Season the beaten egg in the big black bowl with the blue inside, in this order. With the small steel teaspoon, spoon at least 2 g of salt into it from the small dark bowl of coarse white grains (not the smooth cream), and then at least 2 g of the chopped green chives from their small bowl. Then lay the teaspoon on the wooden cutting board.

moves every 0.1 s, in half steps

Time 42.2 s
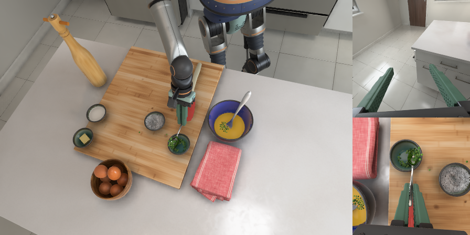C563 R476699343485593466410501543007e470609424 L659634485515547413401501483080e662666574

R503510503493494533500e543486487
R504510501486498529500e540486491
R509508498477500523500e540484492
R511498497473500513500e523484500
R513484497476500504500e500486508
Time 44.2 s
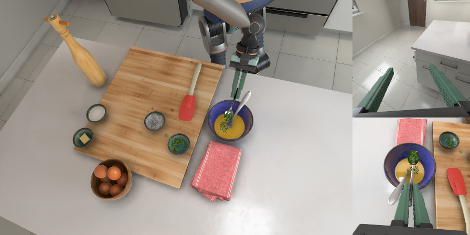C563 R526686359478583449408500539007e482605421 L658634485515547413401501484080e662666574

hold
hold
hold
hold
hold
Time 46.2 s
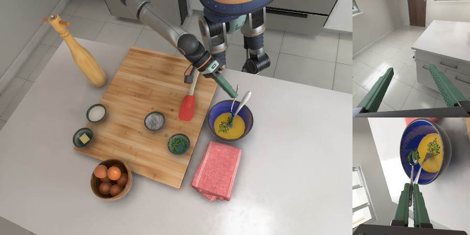C563 R525684358562561450466578553007e442634441 L658634485515547413401501484080e662666574

R499494496505516460500
R499496498502512469500
R499498498501508482500
R500498500500504492500
R500496500
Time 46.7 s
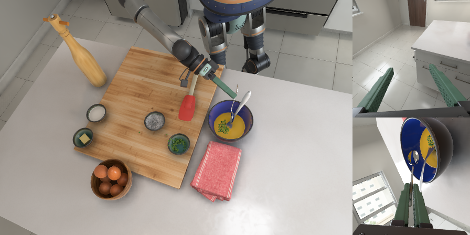C563 R524684357569546444492582557007e439638445 L658634485515547413401501484080e662666574

R498490499501500502500
R493480496500500506500e499490502 Le499500502
R484464491500500515500
R471452484500500523500
R447470473502502536500
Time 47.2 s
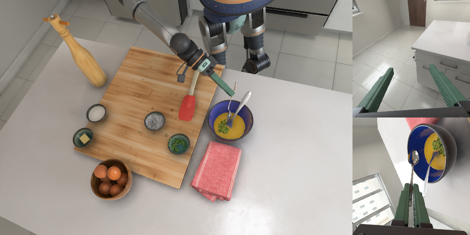C563 R521676355564553444484580557007e439636445 L658634485515547413401501484080e662665574

R427492463502504546500
R414514457500504552500
R409528456501504556500
R411544456501504554500
R416554460502504551500e532468467
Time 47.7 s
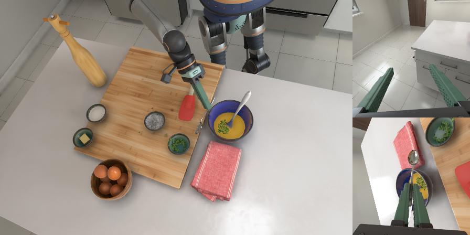C563 R498680345531577444451563559007e444626440 L658634485515547413401501484080e662665574

R429554465500504537500
R446544472496506520500
R466532482493510494500
R482522489490512470500
R490518491489514457500
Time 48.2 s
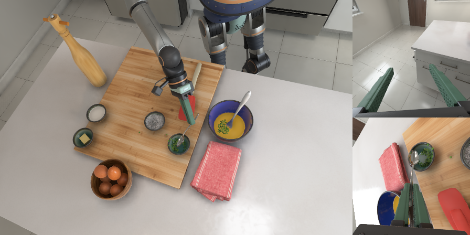C563 R485691339521577440450561561007e445628438 L659634485515547413401501484080e662665574

R490514491489514457500
R493510494492510469500
R497506497495506482500
R499502498496504491500
hold
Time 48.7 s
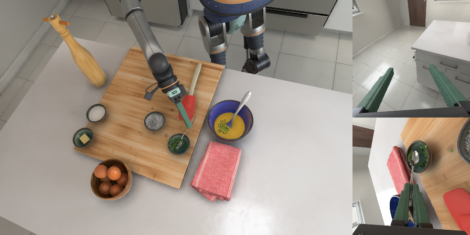C563 R483694337533566432473575560007e441635443 L658634485515547413401501484080e662665574

R500500500
hold
hold
R502498501500502494500
R504496499498506485500
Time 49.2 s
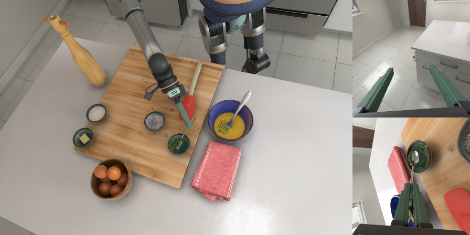C563 R483693337534565432474576560007e440635443 L658634485515547413401501484080e662665574

R507492498494514471500
R509490496491522460500
R509490498490524454500
R509490498490522454500
R509498498493516467500
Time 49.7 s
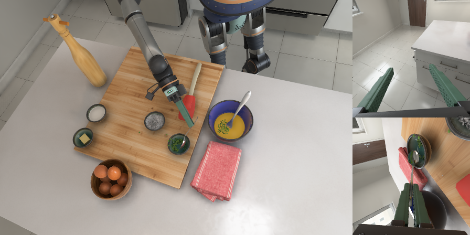C563 R485691336540545421514583554007e438640447 L658634485515547413401501484080e662665574

R506506500497510482500
R499512502500500500500
R496516507502492515500
R491514510504486524500
R489512511504482530500
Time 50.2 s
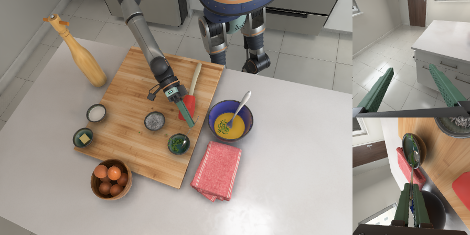C563 R485694338540546421511583555007e438641447 L658634485515547413401501484080e662665574

R487510511507482533500
R485508510510484532500
R485508510510484532500
R483508508512484532500
R484506506514484531500
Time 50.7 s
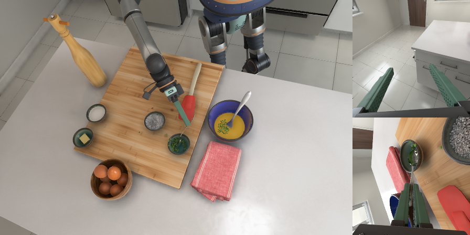C563 R481697340536565433477576561007e438639446 L658634485515547413401501484080e662665574

R488504507514484531500
R492504506514484533500
R493504504514486531500
R495504503516488532500
R495504503516486532500
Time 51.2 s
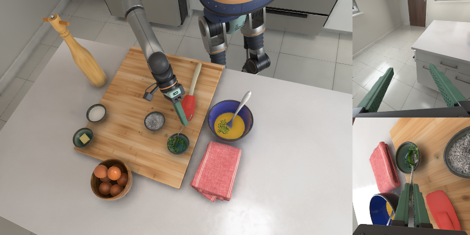C563 R479697342522582447449556565007e444630439 L658634485515547413401501484080e662665574

R495504503516486532500
R495504503516488532500
R497502503516488533500
R499502504516488533500
R498502501514488531500
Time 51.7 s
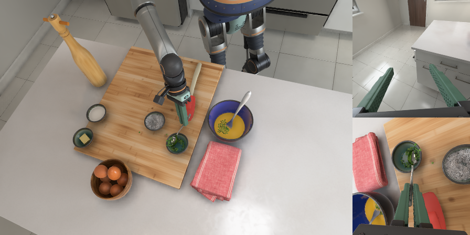C563 R478698342501593462428527564007e455620429 L658634485515547413401501484080e662665574

R498502501514488531500
R498504501514490533500
R499506502511490536500
R499508502507492535500
R502508501501492534500
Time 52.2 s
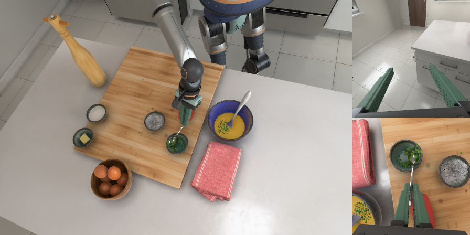C563 R478699343475593472419496558007e470615421 L659634485515547413401501484080e662665574

R504510499491496531500e535494485
R509510496480498528500e527492491
R512498495476500520500
R514484496476498512500
R520472502482496503500
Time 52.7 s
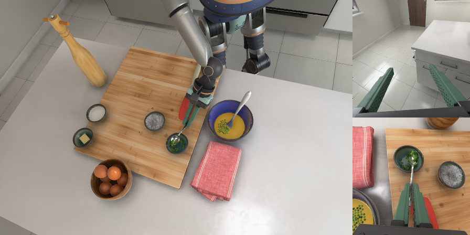C563 R480699342456579457419487558007e477612419 L659634485515547413401501484080e662665574

R528462510490492497500
R537456517497488495500e474484520
R543456523501486496500e469490520
R551462527504484495500
R558470529504484493500
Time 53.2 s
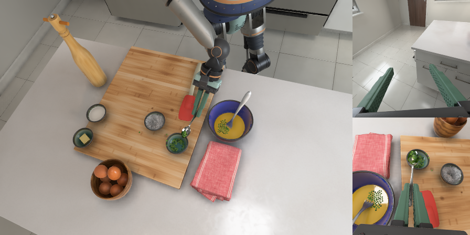C563 R491688346465579450413492549007e472607425 L658634485515547413401501484080e662665574

R566482531504482493500
R572492533504482493500
R574498533504482493500
R574500533504480493500e503502497
R574498533504480493500e498512493
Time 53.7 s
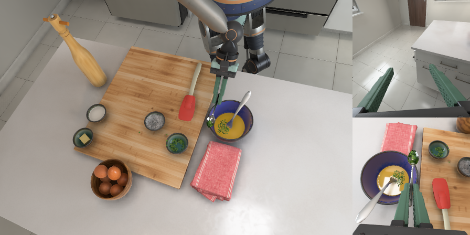C563 R511686355479583448406496533007e473604426 L659634485515547413401501484080e662665574

R567500529502482494500e504508493
R552500523502486494500
R537500517501492496500
R517500507501496498500
hold
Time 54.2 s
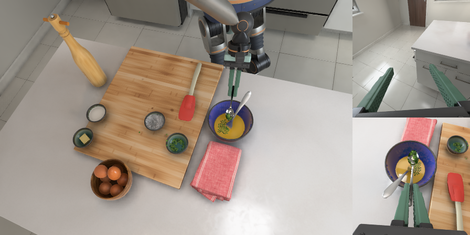C563 R523685360487584447403500523007e475604425 L659634485515547413401501484080e662665574

R500500500
hold
hold
hold
R500500500502500494500
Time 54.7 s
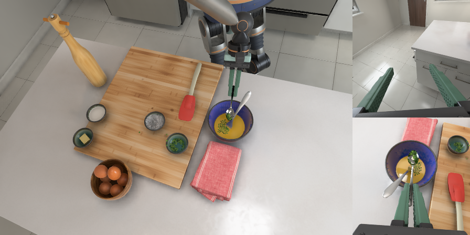C563 R523686360488584447403500522007e475604425 L658634485515547413401501484080e662665574

R502500499504502487500
R502500499506506473500
R502502499509508461500
R502502499511508453500
R503500497510508451500
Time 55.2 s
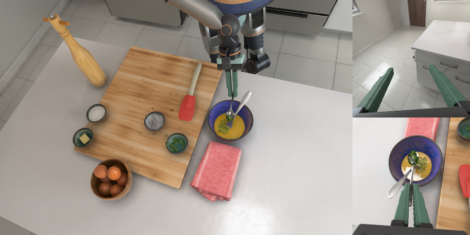C563 R524686360510588453407525528007e463610428 L658634485515547413401501484080e662666574

R501500496510510449500
R501500496510512449500
R503496497508514450500
R504494495505518452500
R504494495505522452500
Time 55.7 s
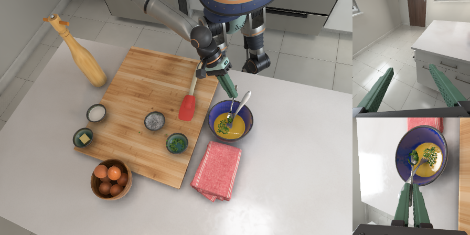C563 R524686359544578456433561541007e448624435 L658634485515547413401501484080e662666574

R503494497505522452500
R503492497505520452500
R501492496507520452500
R500492494507520454500
R497494495505518460500
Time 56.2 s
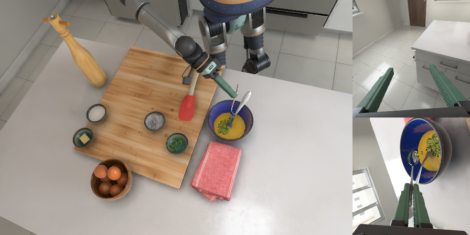C563 R524684358565556448475580555007e441635442 L658634485515547413401501484080e662665574

R499496498504514472500
R501498498503508482500
R500500500501504490500
R498498499499500498500
R496490501498496506500
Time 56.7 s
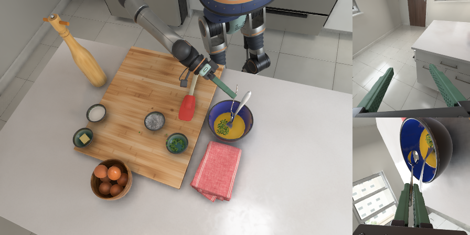C563 R524684357569546444492582557007e439638445 L658634485515547413401501484080e662665574

R490482499496490515500
R478472498490480526500
R464466496488472536500
R450478494485468546500
R442496492482464549500
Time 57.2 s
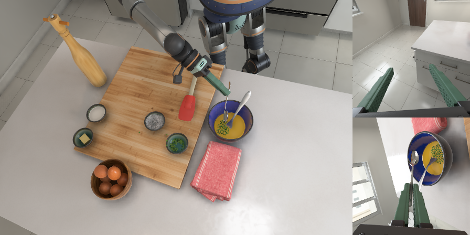C563 R516677357565560453459579545007e439637445 L658634485515547413401501484080e662665574

R437506488481462551500
R435510488483464551500
R432512485483464551500
R432514485481462551500
R430514482481462551500
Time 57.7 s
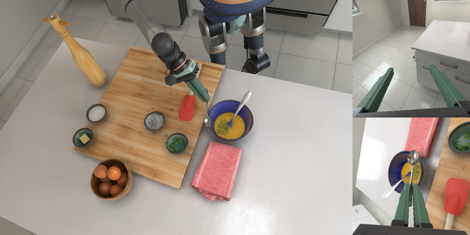C563 R498679354546580462416553511007e442631442 L659634485515547413401501484080e662665574

R429514480483464551500
R431514480483464551500
R431516479481462551500
R430518476481464551500
R430518476481464551500
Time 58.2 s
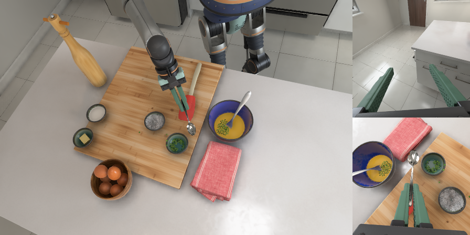C563 R479684348518590460404507474007e444628440 L658634485515547413401501484080e662665574

R432516475481462551500
R435516473482462549500
R435516473481464551500
R441516473483466551500
R463516477485470554500
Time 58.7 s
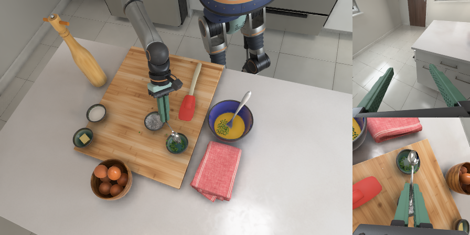C563 R461688342491585448427459446007e443628440 L658634485515547413401501484080e662665574

R486518484484474556500
R503520488485478554500
R511518491488482549500
R510514493492488535500
R507508496494494521500
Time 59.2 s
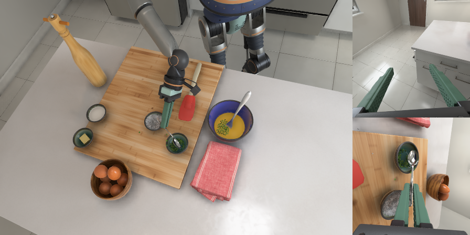C563 R460692338466568435465427441007e449624435 L659634485515547413401501484080e662665574

R502504499
hold
R500500500500500500500
hold
R500498500499498502500
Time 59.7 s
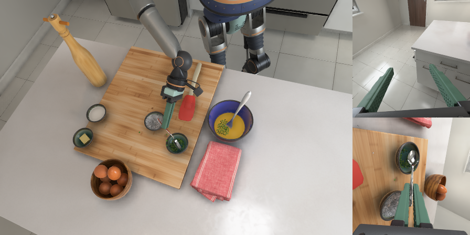C563 R461693338464566434469425442007e450624434 L658634485515547413401501484080e662665574

R498498499498496508500
R494496498496492515500
R490494497494486527500
R488492497491480539500
R488492497489476547500
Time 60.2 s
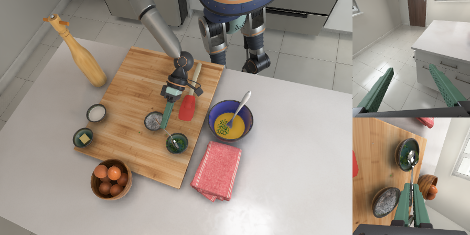C563 R459692337459555427491418443007e450624434 L658634485515547413401501484080e662665574

R488494497491476547500
R490500497493484533500
R494508498495492517500
R498512501500500500500
R502512507502508486500
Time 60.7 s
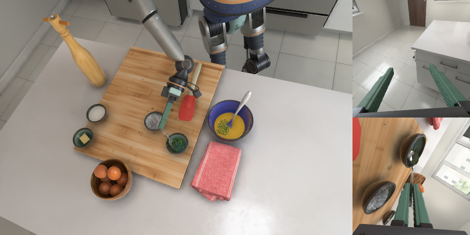C563 R457692337456541420519417447007e451625432 L658634485515547413401501484080e662665574

R507512510503514474500
R511514513507518469500
R511510511507518467500e492502508
R514510510509516467500e492502508
R516508509511516468500e497500503
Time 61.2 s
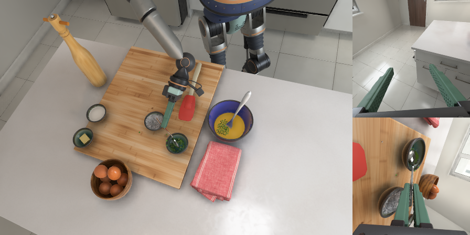C563 R460696340458557429487419443007e449626433 L658634485515547413401501484080e662665574

R516506509513516468500
R514504508513516468500
R511504505513516468500
R507504504515514469500
R505502504515514469500
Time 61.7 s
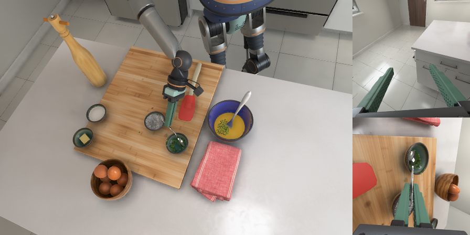C563 R463697342469576443456435438007e449625434 L658634485515547413401501484080e662665574

R505502504515514469500
R503502503517514469500
R501502502517514469500
R503500503517514469500
R503500503517512468500
